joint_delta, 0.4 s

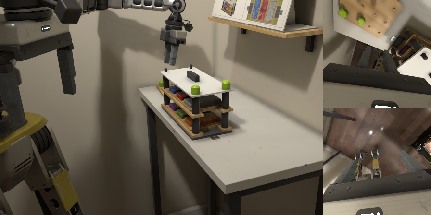R joints 114 56 -93 122 -69 97 -114, 348 -205 295, 0 0 -100, 0 -100 0, 110. L joints 79 102 -89 81 -80 91 -148, 243 603 147, -12 -16 -98, 79 -61 0, 32. Torso joints 452. Base. Camera 701 -591 465, -36 86 -37, 93 37 -5

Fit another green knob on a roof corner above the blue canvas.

R500500500499500500500500 L447471397345570380367500 B500500500
